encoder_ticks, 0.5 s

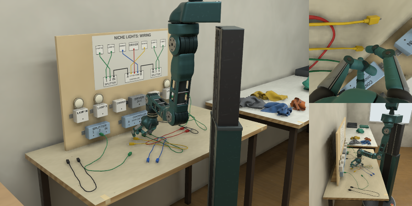R joints 61 1 100 0 -101 -39, 315 -306 30, 59 -25 -77, 71 -29 64, 35, tips 0 30 107, 20 12 152, -20 12 152. Torso joints 763. Base. Camera 151 1479 735, 4 -96 -28, -100 -4 -1
2745,2065,3181,2047,900,1604,35,0,30,107,20,12,152,-20,12,152,763,0,0,2048

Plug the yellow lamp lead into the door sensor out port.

2746,2065,3129,2046,952,1600,34,0,30,107,21,12,152,-20,11,152,763,0,0,2048
